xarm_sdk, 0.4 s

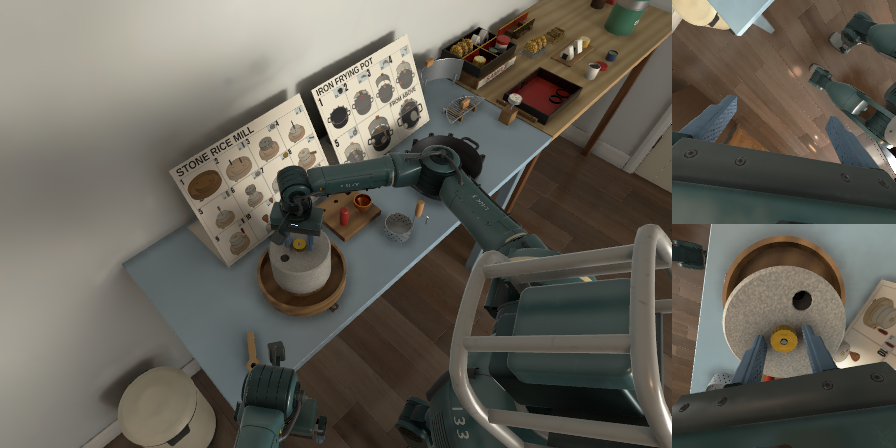R 544 -237 161, 0 0 -100, 96 28 0, 45. L 360 147 233, 0 1 -100, -95 -30 0, 110. Base. Camera 214 267 1032, 25 -55 -80, -90 -44 1
right.set_servo_cartesian([544.2, -237.5, 160.8, 179.9, 0.2, 106.1])
right.set_gripper_position(347)
left.set_servo_cartesian([359.6, 146.5, 232.8, -179.9, 0.5, -72.2])
left.set_gripper_position(850)
base.move(0.0, 0.0, 0.0)

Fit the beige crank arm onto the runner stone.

right.set_servo_cartesian([544.7, -225.5, 206.4, 179.8, 0.9, 116.4])
base.move(0.0, 0.1, 0.0)
